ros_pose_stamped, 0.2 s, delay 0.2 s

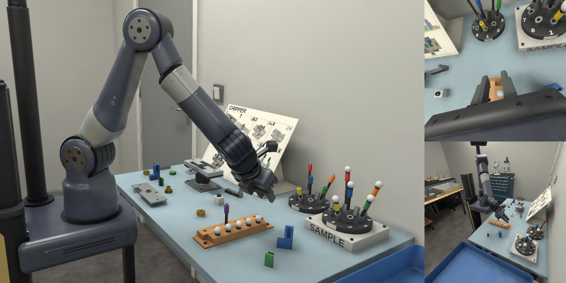R 472 -259 100, 64 17 -75, 21 -98 -4, 26. Base. Camera -155 -959 480, 52 82 -24, 85 -53 2
pose: {position: {x: 0.4719, y: -0.2589, z: 0.0996}, orientation: {x: -0.931, y: -0.090, z: -0.350, w: 0.058}}
gripper: {position: 0.0256}
base: {forward: 0.0000, left: 0.0000, turn_left: 0.000}

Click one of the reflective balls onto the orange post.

pose: {position: {x: 0.4171, y: -0.2566, z: 0.0674}, orientation: {x: -0.921, y: -0.131, z: -0.362, w: 0.057}}
base: {forward: 0.0001, left: 0.0001, turn_left: 0.000}
